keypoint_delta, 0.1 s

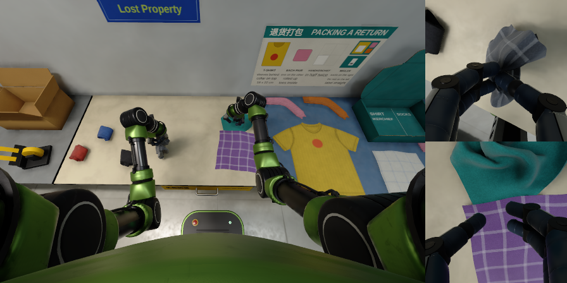R 117 783 538, 2 98 17, 99 0 -13, 23, tips 0 -20 145, 12 19 147, -12 20 147. L -276 753 396, -22 98 1, 93 20 32, 0, tips 0 7 144, 12 -5 146, -12 -6 145. Base. Head 0 62. Camera 1694, 0 88 47, 100 0 0

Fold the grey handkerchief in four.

R500500500496500501505500499t500500500i500500500m500501500 L475502492492498501492497504t500473483i500523487m500522488 B500500500 E501500
